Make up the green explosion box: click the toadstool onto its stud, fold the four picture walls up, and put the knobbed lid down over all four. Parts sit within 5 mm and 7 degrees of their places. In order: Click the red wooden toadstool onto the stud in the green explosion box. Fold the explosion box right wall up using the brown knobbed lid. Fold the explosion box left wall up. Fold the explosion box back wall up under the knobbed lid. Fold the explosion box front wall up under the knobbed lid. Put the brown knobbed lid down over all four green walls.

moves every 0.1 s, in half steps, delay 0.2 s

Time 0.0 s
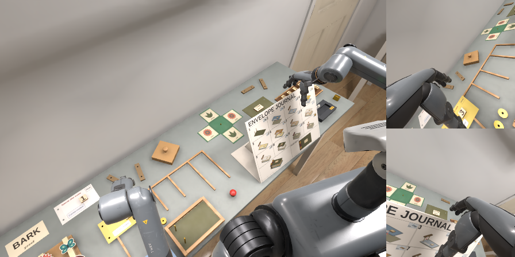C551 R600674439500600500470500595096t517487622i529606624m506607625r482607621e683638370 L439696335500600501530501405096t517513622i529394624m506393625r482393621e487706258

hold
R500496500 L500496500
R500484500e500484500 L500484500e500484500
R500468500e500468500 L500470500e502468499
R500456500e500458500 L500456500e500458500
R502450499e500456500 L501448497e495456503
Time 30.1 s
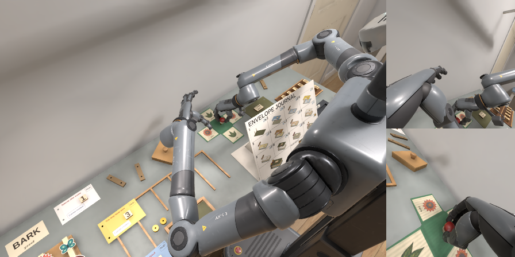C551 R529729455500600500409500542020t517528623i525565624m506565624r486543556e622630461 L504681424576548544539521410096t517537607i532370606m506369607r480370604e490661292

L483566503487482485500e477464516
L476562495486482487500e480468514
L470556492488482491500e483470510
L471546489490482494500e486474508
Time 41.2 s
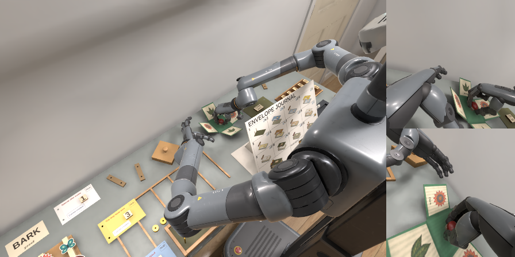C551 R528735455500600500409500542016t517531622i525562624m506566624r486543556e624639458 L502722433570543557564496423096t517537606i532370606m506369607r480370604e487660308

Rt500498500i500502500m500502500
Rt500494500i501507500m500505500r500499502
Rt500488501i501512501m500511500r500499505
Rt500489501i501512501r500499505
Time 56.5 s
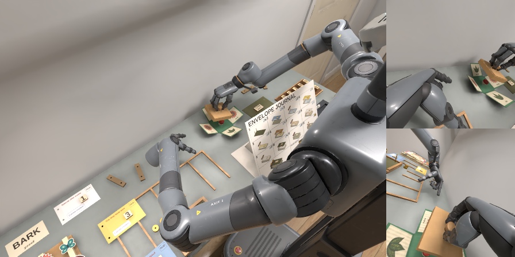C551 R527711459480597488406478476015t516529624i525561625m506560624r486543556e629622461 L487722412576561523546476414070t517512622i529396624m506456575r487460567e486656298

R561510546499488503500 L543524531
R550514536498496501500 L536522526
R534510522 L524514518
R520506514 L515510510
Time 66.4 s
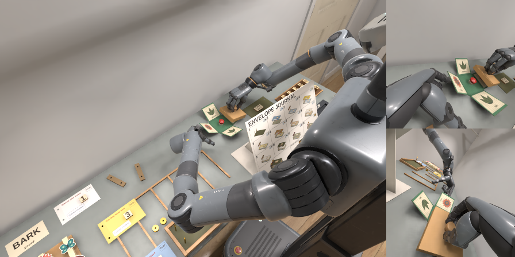C551 R545725469478596483413473459015t516529623i525561625m506561624r486543556e635630459 L507727427576561521542477412070t517512622i529396624m506456575r487460567e489662311

R478466482 L528490525527514491500
R480470486 L534496527525512490500i500498499
R487482489 L539502528518508492500
R493490495 L537504527513504495500
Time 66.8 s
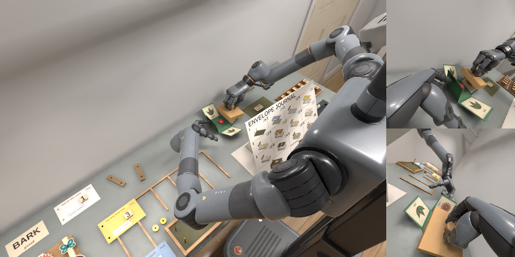C551 R540718466479596483413473459015t516529623i525561625m506560624r486543556e635626460 L513723433582553522531491405070t517512622i529396624m506456575r487460567e494667315

R496494498 L527506519i501496499
R495494496 L512506509503500501500i501495498
R487490489 L495512496
R477486483 L483520487i500499500
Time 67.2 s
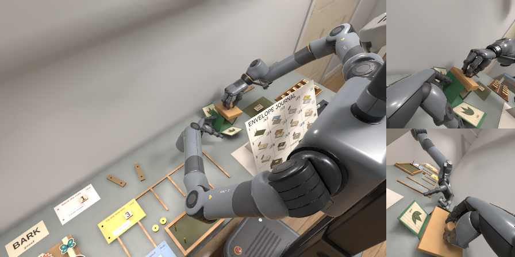C551 R538715464479596483413473459015t516529623i525561625m506560624r486543556e635625460 L520723438585547524527499404069t517512622i529397625m506456575r487460567e500672320

R469484479 L478528482499500503500
R467488475 L480530481499500505500i500501501e497500499
R467492475 L487522489
R470498476 L493510495499500503500
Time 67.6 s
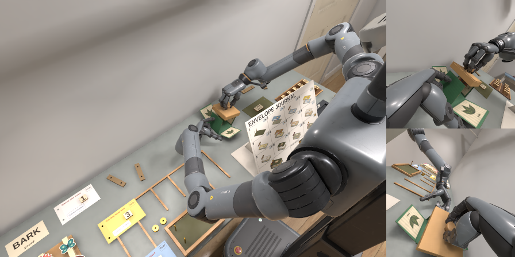C551 R534713461478596483413473459015t516529623i525561625m506560624r486543556e633624460 L518727436584548524527500404071t517512622i529393623m506456575r487460567e501674320

R477500481503500498500
R483502487508500493500
R486504487514500488500
R490506487521500481500
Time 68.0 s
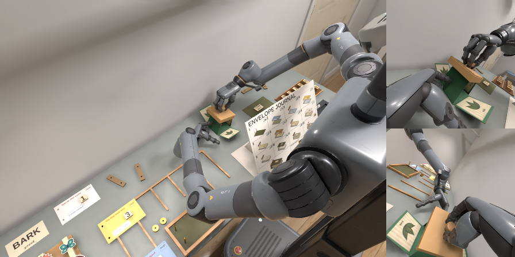C551 R527712456479597484412475459015t516529623i525561625m506560624r486543556e629624461 L516730435583550524527500404070t517512622i529396624m506456575r487460567e501673320

R495504491525502483500
R501502495525502490500 L497500499
R512500497523502500500 L486500499499498503500
R520498502524502509500 L473500502497494506500
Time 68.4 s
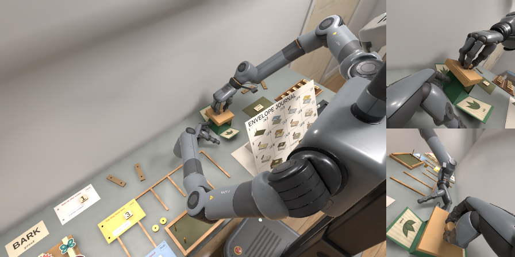C551 R525713455490600498410490457015t516530623i525561625m506560624r486543556e622617462 L516730435583550523527500404070t517512622i529396624m506456575r487460567e501673320

R519498501524500514500 L460502514494490510500
R513498499524500514500 L451504531494490513500
R506500499519500512500 L447506552492490514500
R502502499512500509500 L448508562490490515500
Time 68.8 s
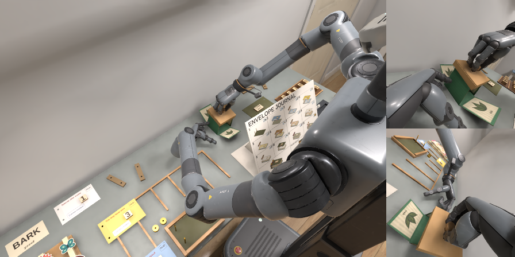C551 R528713455486598516410494457015t516530623i525561625m506560624r486543556e626614462 L510731436580554526531499405070t517512622i529396624m506456575r487460567e499672320

R503502501 L463506551493492511500
L477504532495496507500
L487502514
L494500506499498503500
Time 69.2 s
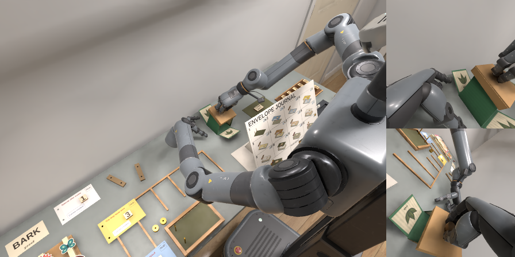C551 R529713455480594526410493456015t516530623i525561625m506561624r486543556e630616461 L500732447573563527537497407070t517512622i529396624m506456575r487460567e500667333

R496500498 L498500501
hold
R500502500
hold
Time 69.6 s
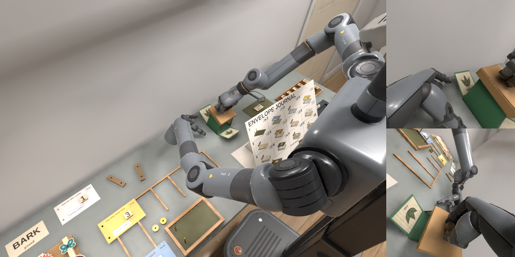C551 R529713455480595526410493456015t516530623i525561625m506561624r486543556e630616461 L498733449571565527538497408070t517512622i529396624m506456575r487460567e501666336

hold
hold
hold
hold
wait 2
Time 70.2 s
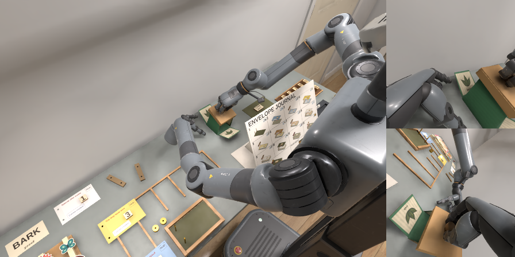C551 R529713455480595526410493456015t516530623i525561625m506561624r486543556e630616461 L498733449571565527538497408070t517512622i529396624m506456575r487460567e500666336

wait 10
Rt505521493i499485494
hold
hold
Rt505522493m500493498
R500500500i499484494m500493497
hold
hold
hold
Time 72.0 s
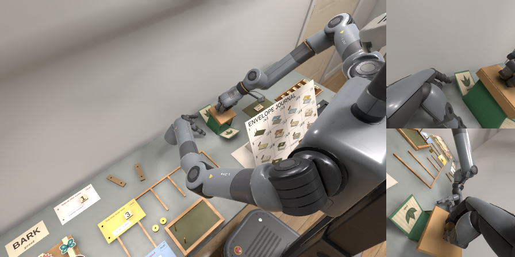C551 R529713455480595526410493456015t516529623i525561625m506561625r486543556e630616461 L498733449571565527538497408070t517512622i529396624m506456575r487460567e500666336

hold
hold
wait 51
R496500498501500502500 L501502506
R492500493502500503500 L503502512
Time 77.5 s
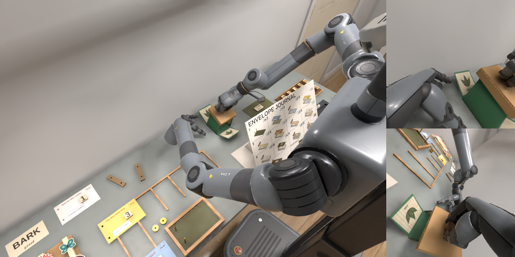C551 R529713455480595526410493456015t516529623i525561625m506560624r486543556e630616461 L498733449571565527538497408070t517512622i529396624m506456575r487460567e500666336

R484500488503500505500 L510504522
R483502487503500505500 L515506526498502501500
R486502487 L524502525500502500500
R492504493501498502500 L527494519502504496500
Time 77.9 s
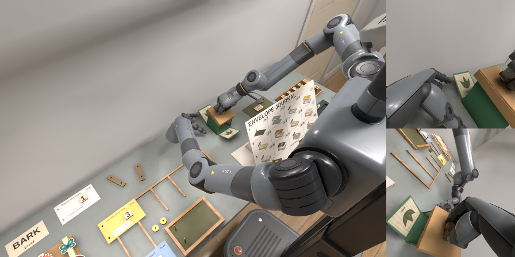C551 R527712453478594528410492456015t516529623i525561625m506561624r486543556e629617461 L500733452571565527538497408070t517512622i529396624m506456575r487460567e502666340

R494504497 L527488498506506490500
L524484482508508486500
L525492467509508483500e493516467
L525498463511508482500i500498499e497518467
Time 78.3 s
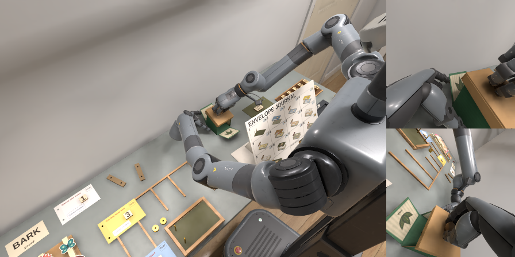C551 R525712452478593528411492456015t517529623i525561625m506561624r486543556e627617461 L505732454575560526535497406070t517512622i529396624m506456575r487460567e505666343

L521504465508506486500
R501504502498500501500 L521506472505504488500i500497499
R499506503494500497500 L514506480502504492500
R498508504486500492500t503521493i499485495 L507504489501502495500
